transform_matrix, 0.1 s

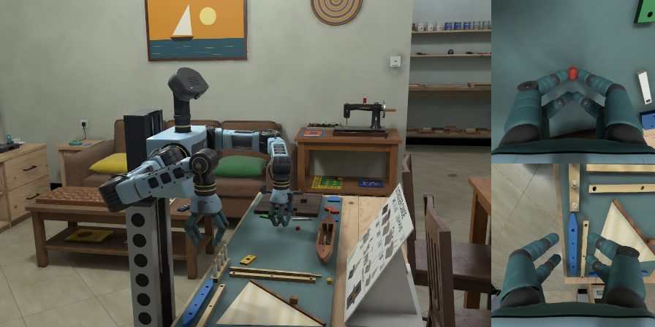R 300 -549 160, 0 0 -100, 100 0 0, 39, tips 19 -27 131, 19 28 131, -19 27 131, -19 -28 131. L 436 -47 38, 0 0 -100, 38 92 0, 10, tips 19 13 130, 19 -14 130, -19 -6 127, -19 6 127. Base. Camera 695 -1833 687, -21 95 -23, 98 21 -2
right matrix: 0.002 1.000 0.002 0.300 1.000 -0.002 0.001 -0.549 0.001 0.002 -1.000 0.160; gripper: 0.039; thumb: 0.019 -0.027 0.131; index: 0.019 0.028 0.131; middle: -0.019 0.027 0.131; ring: -0.019 -0.028 0.131
left matrix: -0.924 0.383 -0.004 0.436 0.383 0.924 0.000 -0.047 0.003 -0.002 -1.000 0.038; gripper: 0.010; thumb: 0.019 0.013 0.130; index: 0.019 -0.014 0.130; middle: -0.019 -0.006 0.127; ring: -0.019 0.006 0.127
base: 0.000 0.000 0.000

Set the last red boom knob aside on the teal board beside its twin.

right matrix: 0.002 1.000 0.003 0.301 1.000 -0.002 0.001 -0.549 0.001 0.003 -1.000 0.160; thumb: 0.019 -0.028 0.131
left matrix: -0.924 0.383 0.003 0.437 0.383 0.924 -0.003 -0.047 -0.004 -0.002 -1.000 0.033; gripper: 0.000; thumb: 0.019 0.003 0.126; index: 0.020 0.001 0.124; middle: -0.019 0.000 0.124; ring: -0.019 0.000 0.125
